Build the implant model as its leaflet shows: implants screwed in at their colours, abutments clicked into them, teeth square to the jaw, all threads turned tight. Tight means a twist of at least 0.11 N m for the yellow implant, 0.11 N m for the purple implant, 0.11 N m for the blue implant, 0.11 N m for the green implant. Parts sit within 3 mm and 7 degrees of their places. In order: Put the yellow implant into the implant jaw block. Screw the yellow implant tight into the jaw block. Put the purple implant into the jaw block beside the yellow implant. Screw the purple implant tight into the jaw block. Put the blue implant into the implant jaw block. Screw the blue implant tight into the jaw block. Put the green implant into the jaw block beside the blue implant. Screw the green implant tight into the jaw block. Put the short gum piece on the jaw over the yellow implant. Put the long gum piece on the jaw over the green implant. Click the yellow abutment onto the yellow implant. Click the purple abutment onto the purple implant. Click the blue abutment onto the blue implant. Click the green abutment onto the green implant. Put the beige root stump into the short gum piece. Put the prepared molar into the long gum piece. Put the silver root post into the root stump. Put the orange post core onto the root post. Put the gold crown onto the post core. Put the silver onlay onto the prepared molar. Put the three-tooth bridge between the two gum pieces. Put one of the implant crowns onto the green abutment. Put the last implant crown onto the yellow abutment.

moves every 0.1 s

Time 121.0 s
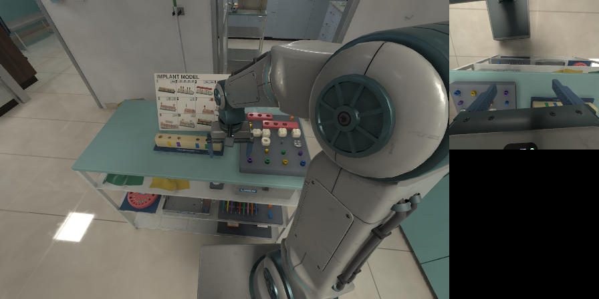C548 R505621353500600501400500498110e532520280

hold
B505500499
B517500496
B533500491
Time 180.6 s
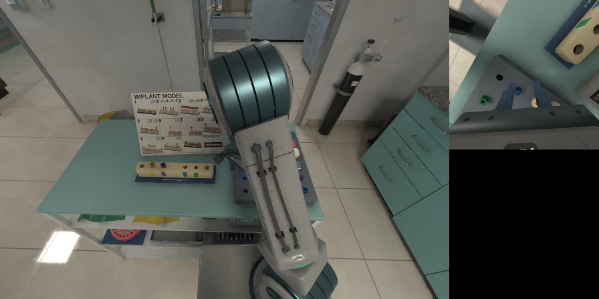C548 R515660361499600501430499572037e509533306

R556499490500471500500
R556499489500471500500
R556500489500471499500
R556500489500471499500
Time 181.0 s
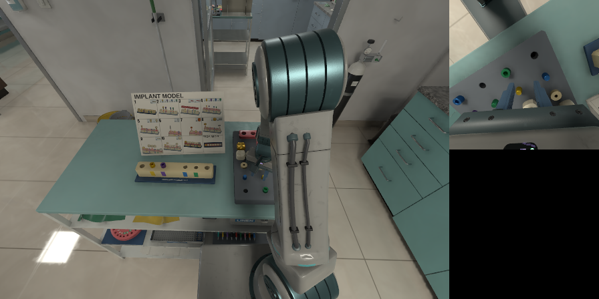C548 R534660357499600501410499543037e524530307

R556500490500471500500
R556500490500471500500
R556500490500471500500
R555501490500471500500
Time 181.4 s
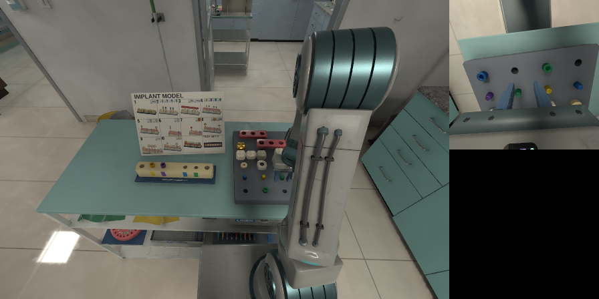C548 R560660352500600501400500500037e537529307

R554503490500469500500
R551508491500467500500
R538514493500468500500
R524518496500474500500
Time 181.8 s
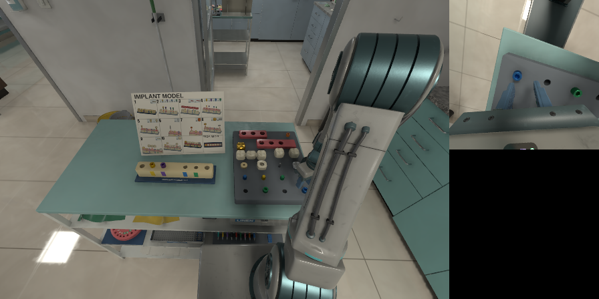C548 R579663349499600500409499458037e551531310

R510513498501484500500
hold
hold
hold
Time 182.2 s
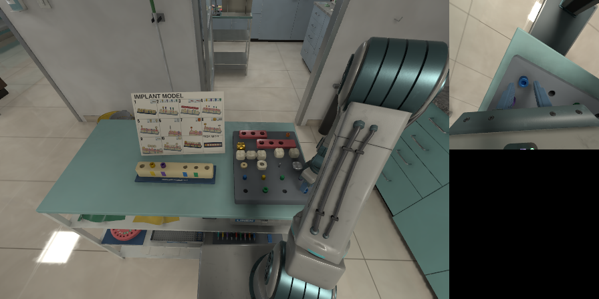C548 R582666348499600501416500445037e555533311

R501500501
R501502500
R502506499499500499500
R501511499
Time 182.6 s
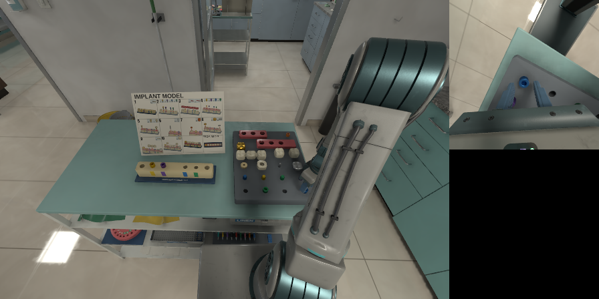C548 R582667348499600501416500445037e555533312

R501515500e502508514
R500514500
R500508500
R500503500
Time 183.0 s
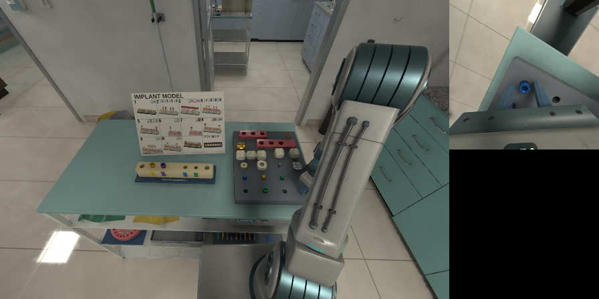C548 R583672348500600500416500445037e556536316

hold
hold
R500500500500500500463
hold
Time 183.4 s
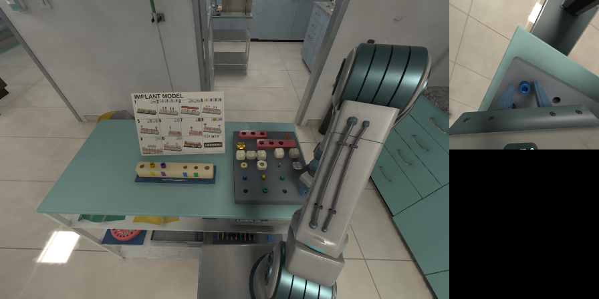C548 R583672348500600500416500445037e556536316

hold
hold
hold
hold
R500488500
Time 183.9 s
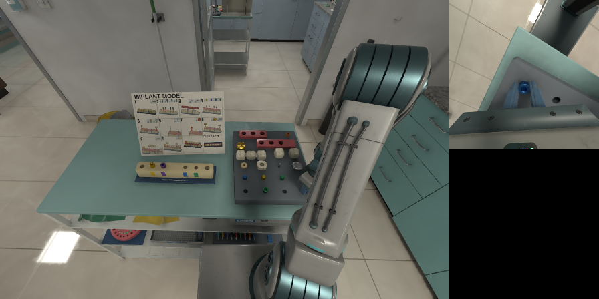C548 R583672348500600500416500445021e556536316

R500475500500499500500
R498463501500494500500
R493462502500487500500
R477468505500473500500
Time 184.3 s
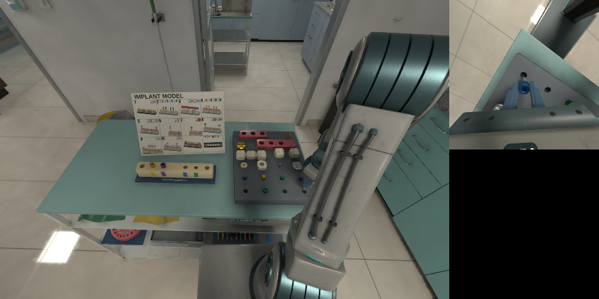C548 R581658349500600500423500436021e551530307

R460478508500462500500
R448488511500459500500
R445495512500462501500
R445499512500464501500
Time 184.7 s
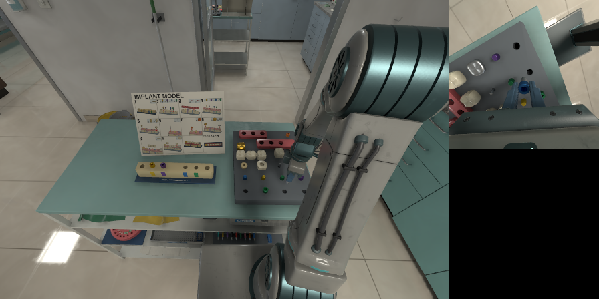C548 R561654353500600500468500405021e545526301

R445500512500465501500
R444500512500465501500
R444500512500465501500
R445500512500465501500
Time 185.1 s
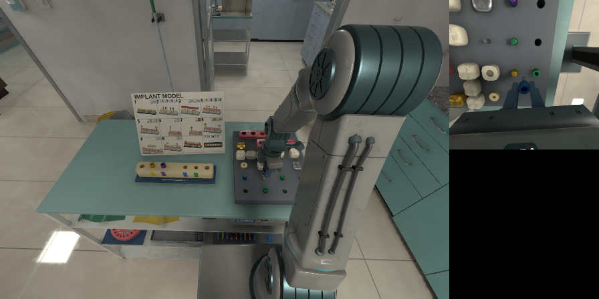C548 R538654358500600500516500401021e540527302

R445500512500465500500
R445500512500464500500
R444500513501464501500
R445500512500464501500
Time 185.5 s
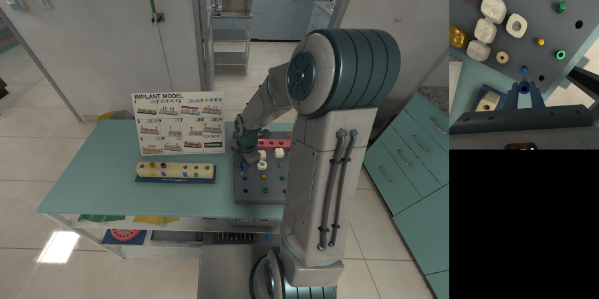C548 R516654363500600500562500421021e534529307

R445500512500464501500e483509515
R445500512500465501500
R444500512500465501500
R445500513500465501500
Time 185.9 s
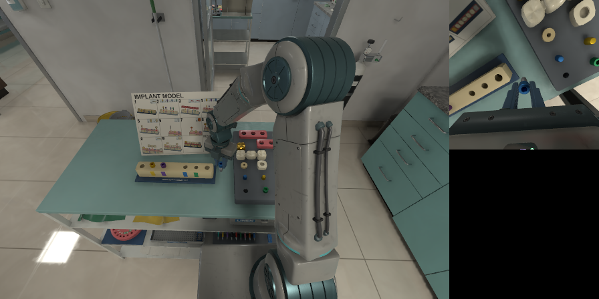C548 R497654367500600500589499454021e528533314

R445500513500465501500
R444500512501466501500
R444500512501465501500
R446501512500462501500
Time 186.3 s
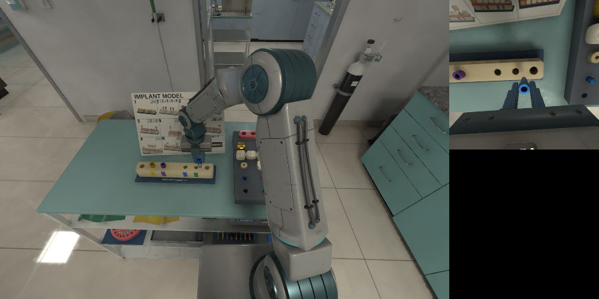C548 R474654372500600500600500501021e521540323

R450503511500460501500
R461507509500463501500
R474509505500470501500
R488507503500482500500
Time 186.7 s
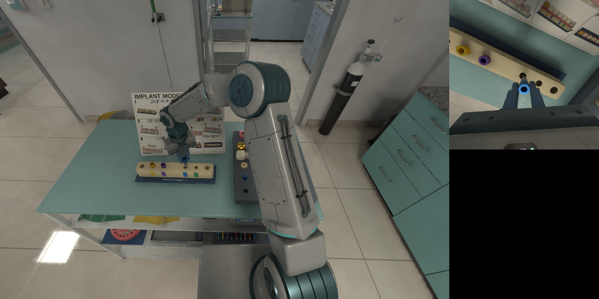C548 R457657376500600499585500553021e516549331

R496502501
hold
hold
hold
R501508500
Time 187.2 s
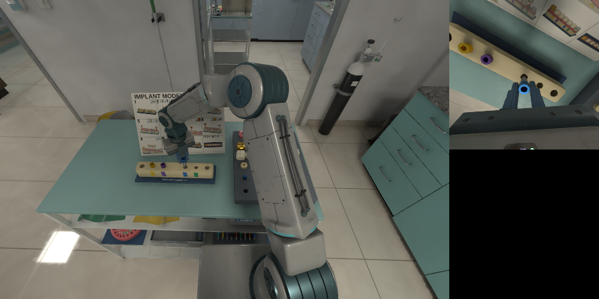C548 R457657376500600500584500555021e515550332

R501515500
R500519500
R500516500e494505503
R500513499501500501500
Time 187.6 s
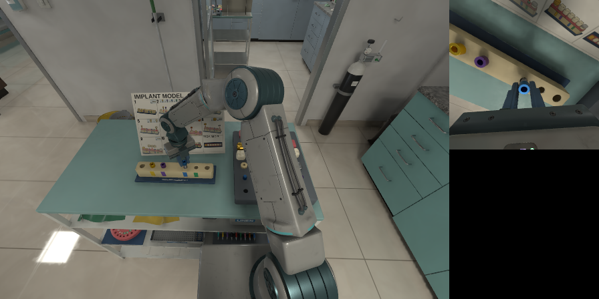C548 R457663376500600500584500555021e514552334

R500509500501502501500
R500505500500512500500
R500502500500526499500
R500501500500542499500
